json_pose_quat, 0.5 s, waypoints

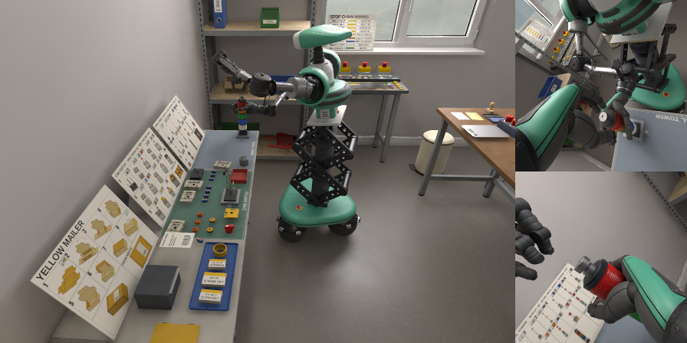R 500 190 194, 70 72 -2, 72 -70 0, 43, tips 15 14 124, 21 72 125, 4 71 125, -13 72 122, -28 74 109. L 465 196 310, 0 0 -100, 56 83 0, 40, tips 15 -20 124, 24 -74 125, 6 -74 125, -10 -40 66, -22 -39 59. Base. Camera -272 1862 942, 30 -78 -55, -94 -35 -1
{"right": {"position": [0.500, 0.190, 0.194], "rotation": [0.271, -0.659, -0.279, -0.644], "gripper": 0.043, "thumb": [0.015, 0.014, 0.124], "index": [0.021, 0.072, 0.125], "middle": [0.004, 0.071, 0.125], "ring": [-0.013, 0.072, 0.122], "little": [-0.028, 0.074, 0.109]}, "left": {"position": [0.465, 0.196, 0.310], "rotation": [0.001, -0.294, -0.956, -0.002], "gripper": 0.040, "thumb": [0.015, -0.020, 0.124], "index": [0.024, -0.074, 0.125], "middle": [0.006, -0.074, 0.125], "ring": [-0.010, -0.040, 0.066], "little": [-0.022, -0.039, 0.059]}, "base": [0.000, 0.000, 0.000]}

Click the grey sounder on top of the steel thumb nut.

{"right": {"position": [0.489, 0.187, 0.194], "rotation": [0.335, -0.627, -0.344, -0.613], "gripper": 0.057, "thumb": [0.015, 0.010, 0.124], "index": [0.021, 0.082, 0.125], "middle": [0.004, 0.082, 0.125], "ring": [-0.013, 0.082, 0.122], "little": [-0.027, 0.084, 0.109]}, "left": {"position": [0.458, 0.250, 0.271], "rotation": [0.003, 0.014, -1.000, -0.002], "gripper": 0.043, "thumb": [0.015, -0.018, 0.124], "index": [0.024, -0.076, 0.125], "middle": [0.006, -0.076, 0.125]}}
